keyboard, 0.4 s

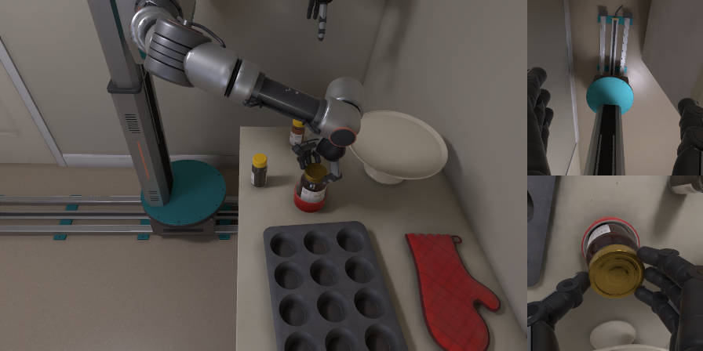R 167 669 618, -6 99 10, -52 -12 85, 52, tips 0 -33 144, 23 30 146, 0 37 147, -23 27 146. L 211 569 1199, 0 100 0, 3 0 -100, 126, tips 0 76 145, 23 -74 147, 0 -74 147, -23 -74 147. Base. Camera 1713, 3 75 66, 100 -4 0

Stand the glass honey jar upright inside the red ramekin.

R> f18 s1 x15
